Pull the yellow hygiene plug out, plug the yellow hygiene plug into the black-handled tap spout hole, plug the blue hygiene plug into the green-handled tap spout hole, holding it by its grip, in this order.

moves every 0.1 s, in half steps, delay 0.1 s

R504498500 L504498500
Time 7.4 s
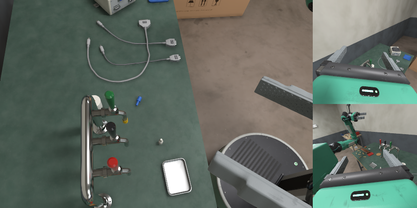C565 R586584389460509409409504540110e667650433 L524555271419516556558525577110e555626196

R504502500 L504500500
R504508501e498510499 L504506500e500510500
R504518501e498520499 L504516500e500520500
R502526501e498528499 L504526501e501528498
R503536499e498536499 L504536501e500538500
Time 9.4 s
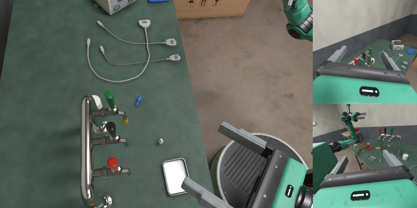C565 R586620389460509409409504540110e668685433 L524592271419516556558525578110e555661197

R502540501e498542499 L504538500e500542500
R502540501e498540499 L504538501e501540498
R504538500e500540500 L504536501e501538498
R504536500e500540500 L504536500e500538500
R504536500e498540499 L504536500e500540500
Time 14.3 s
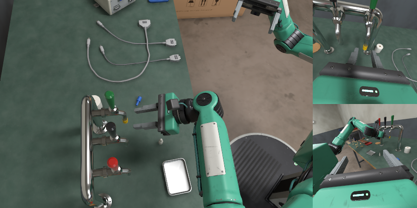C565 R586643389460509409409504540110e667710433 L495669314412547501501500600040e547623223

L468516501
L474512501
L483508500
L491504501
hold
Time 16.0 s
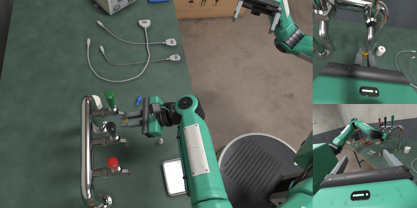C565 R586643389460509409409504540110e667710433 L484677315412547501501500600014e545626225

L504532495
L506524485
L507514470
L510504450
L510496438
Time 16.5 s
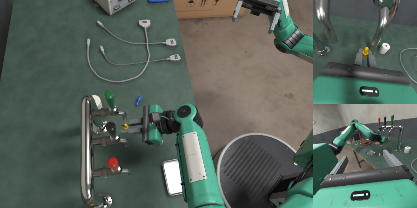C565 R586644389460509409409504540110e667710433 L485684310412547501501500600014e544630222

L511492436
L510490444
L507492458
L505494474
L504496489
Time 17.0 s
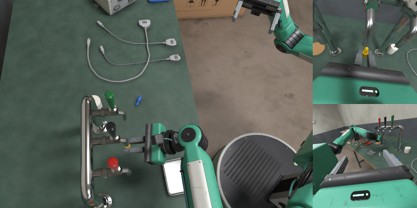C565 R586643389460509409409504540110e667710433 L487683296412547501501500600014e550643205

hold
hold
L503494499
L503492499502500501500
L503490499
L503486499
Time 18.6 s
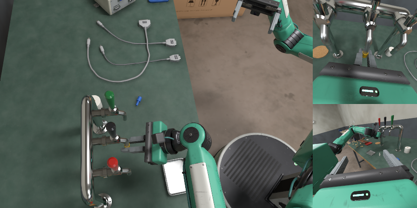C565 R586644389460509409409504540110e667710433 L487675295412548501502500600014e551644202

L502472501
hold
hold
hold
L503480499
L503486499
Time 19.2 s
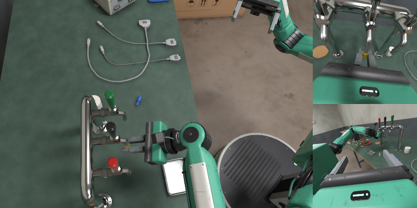C565 R586644389460509409409504540110e667710433 L487675295412548501501500600014e552644202

L503494499501498503500
L503500499502498501500e494504504
L503502499e495508502
Le497504501
hold
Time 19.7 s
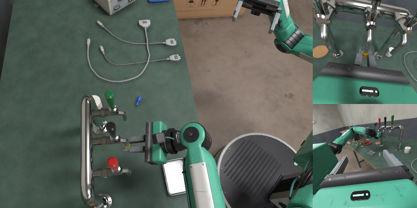C565 R586644389460509409409504540110e667710433 L487675295412547501501499600014e551645202

hold
L503502499501500498522
hold
L503500499
hold
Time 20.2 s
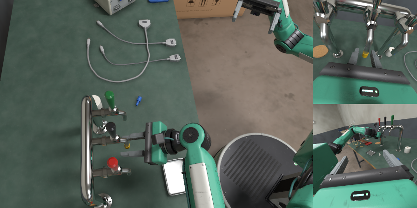C565 R586644389460509409409504540110e667710433 L487676294412548501501499600036e551645202

hold
L506496500
L508496501
L519496501
L532498499
L542500503503500499500
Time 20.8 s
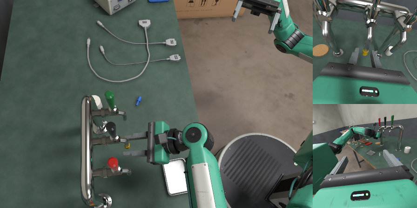C565 R586644389460509409409504540110e667710433 L489675295412548501501499600036e551645202

L543504510506496496500
L539512521510492491500
L532516533516490485500
L521518542522488480500
L513522545525484477500
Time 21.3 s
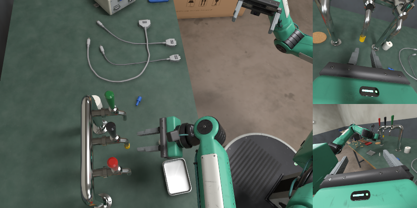C565 R586644389460509409409504540110e667710433 L499679300416555501494489599036e550640206

L510524548524482477500
L511524551524482477500
L511522551524482477500
L510522548524480477500
L512522549521478478500
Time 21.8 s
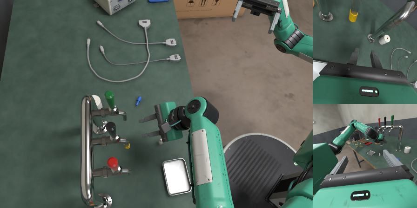C565 R586644389460509409409504540110e667710433 L501686314430571502473471592036e545629220

L511522551521478478500
L511522551519478477500
L512522549519478477500
L512522549519476477500
L512522549517474477500
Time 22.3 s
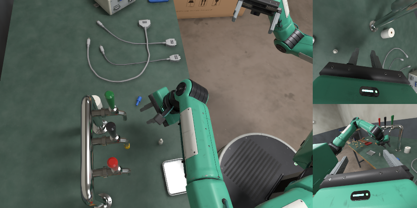C565 R586644389460509409409504540110e667710433 L503693327446584503447463576036e541625234

L512520549515474476500
L511520551515474476500
L511522551513474477500e484512554
L512522549511474476500e484516554
L512522549511474476500
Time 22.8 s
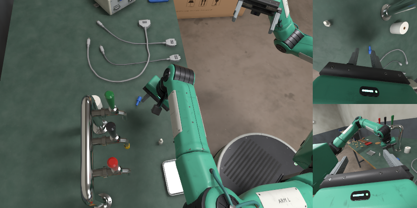C565 R586644389460509409409504540110e667710433 L505700341465594503422469555036e537626248

L512518549510472478500
L511516545508474479500
L510514538506478483500
L505510525504486489500
L505506515503492492500
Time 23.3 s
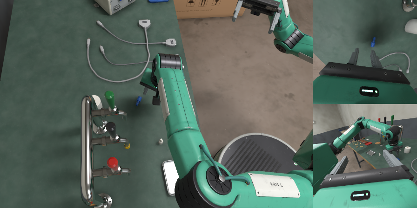C565 R586644389460509409409504540110e667710433 L507705352482598504408481535036e535628261

L504500506501496496500
L504498501
hold
hold
L496502500500500500490
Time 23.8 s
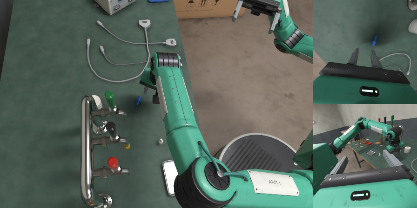C565 R586643389460509409409504540110e667710433 L508706354485599504406484531036e535629263

L487506500
L476516502500502500500
L470524502502504501500
L467528503
L467530503500502500500
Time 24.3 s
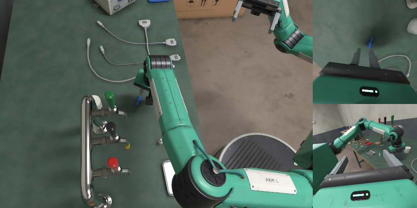C565 R586644389460509409409504540110e667710433 L502710355485599505407484532026e534632264

L474530501e497508525
L484528503499502502500
L493524502
L497522501
L498514499
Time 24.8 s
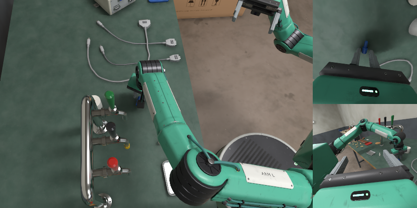C565 R586644389460509409409504540110e667710433 L496718355485599505407485534026e533634268

L500508500
hold
hold
L503502499500500500474
hold
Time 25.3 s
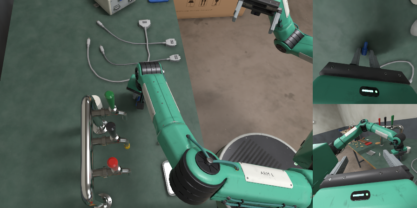C565 R586643389460509409409504540110e667710433 L496720355485599505407484534026e532635269

hold
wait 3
L500492500
L501484498
L501470496499502504500
L502460490497504509500
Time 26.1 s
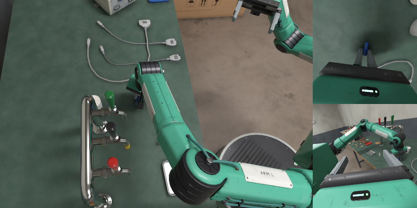C565 R586644389460509409409504540110e667710433 L496719355485599505407484534014e533634269

L500456483492508516500
L498456478489510519500
L496458475485514524500e511472498
L496464471481516527500e511474498
L495466466481516529500
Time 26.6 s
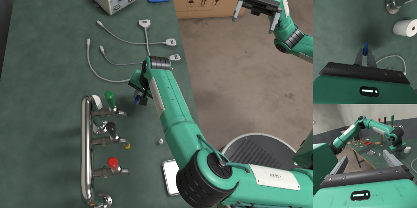C565 R586643389460509409409504540110e667710433 L495708351470596499414474543014e536626266

L495466468478514530500
L497468469476514530500
L497470469477514528500e506488500
L497470467477514528500e498502493
L495474466475512527500e496508494
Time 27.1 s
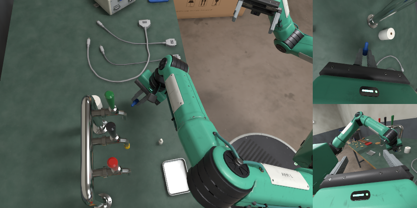C565 R586643389460509409409504540110e667710433 L493700342445582487430463561014e540619264

L497474469475510527500e496508499
L498476471474510524500e499502504
L497474469473510526500e496508500
L498476470473508526500e496508505
L499480468471508526500e502498511
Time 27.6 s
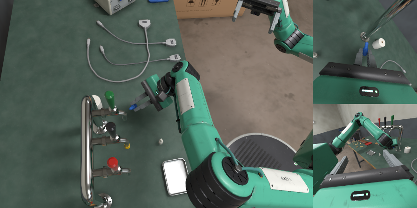C565 R586643389460509409409504540110e667710433 L492693334425562477447464577014e539620262

L498480470469508525500e498502510
L498480470470506523500e493512508
L498482470470504523500e497506514
L498484470469502525500
L501484468469502525500
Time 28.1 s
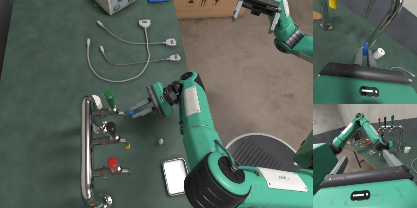C565 R586644389460509409409504540110e667710433 L491688326412536469459477588014e539620263

L502484471470502523500
L500486470470500523500
L495488473473498520500
L492488476479498516500
L489484479485498512500
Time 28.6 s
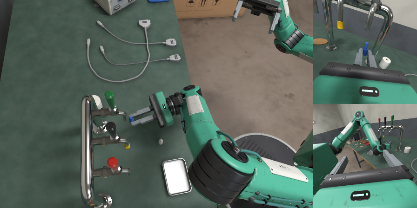C565 R586643389460509409409504540110e667710433 L490685318407507464463494593014e540618269

L485484484492500505500
L487488489497500503500
L491492495
L496496499
hold
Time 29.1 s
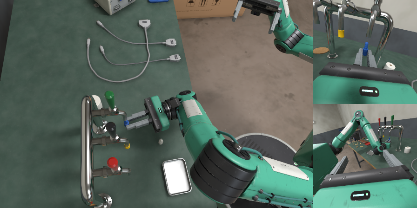C565 R586643389460509409409504540110e667710433 L487682314407499463463499593014e541616269

hold
L503494499
L503492497498500499500
L503488497
L504484500499500497500
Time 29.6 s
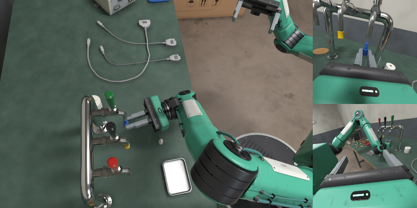C565 R586644389460509409409504540110e667710433 L486682314407499463463500593014e541616268

L504480500
L503478499
L503476499
L503476499
L504474500499500504500
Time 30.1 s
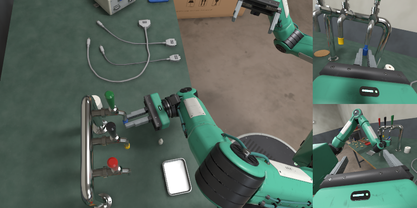C565 R586644389460509409409504540110e667710433 L486677314407501463463501593014e543613266

L504472500
L504474500
L504470500500498506500
L504476500
L504474500
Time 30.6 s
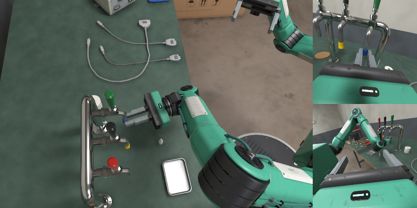C565 R586644389460509409409504540110e667710433 L486674314407500463463501593014e544611265

L504472500
hold
L504472500499500508500
hold
L504474500
L504480500
L504486500500500506500
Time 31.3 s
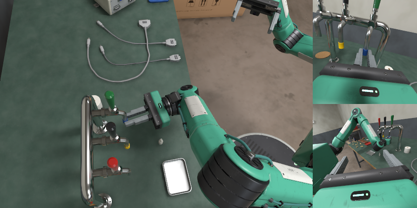C565 R586644389460509409409504540110e667710433 L486674314407501463463501593014e545611264

L504494500500500504500
L504500500
L504502500
hold
hold
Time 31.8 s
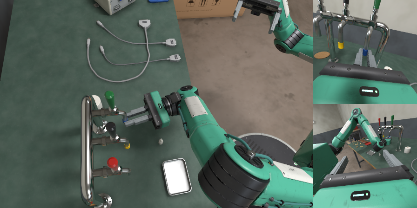C565 R586644389460509409409504540110e667710433 L486674314407500463463500593014e544611265

hold
L507502498500500500526
hold
hold
L502500501
L500498500
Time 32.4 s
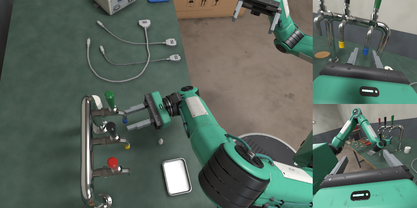C565 R586644389460509409409504540110e667710433 L487674314407500463463500593040e544612265

hold
L504496500
L514496503
L523494506501500498500
L534490512501500496500
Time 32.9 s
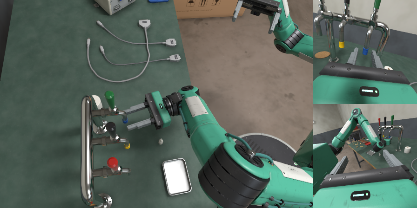C565 R586644389460509409409504540110e667710433 L488674314407500463463500593040e544611266

L543486516503500492500
L551480519505500487500
L553472519506500483500
L549470516507500481500
L542474513506498483500
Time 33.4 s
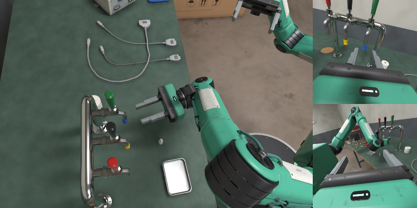C565 R586644389460509409409504540110e667710433 L499670319407510463463501593040e547608265

L528482510506498489500
L517488506503500492500
L508492501501500496500
L504496500
hold
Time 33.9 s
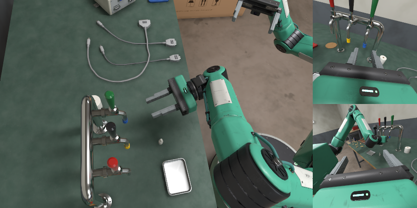C565 R586644389460509409409504540110e667710433 L505666322409520463463501593040e549605263

hold
hold
hold
hold
hold
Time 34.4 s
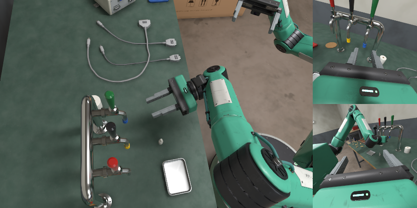C565 R586644389460509409409504540110e667710433 L505666322409520463463500593040e549605263

hold
hold
hold
hold
hold
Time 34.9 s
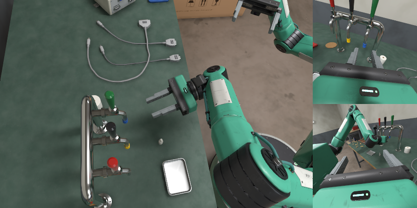C565 R586644389460509409409504540110e667710433 L505666322409520463463500593040e549605263

done
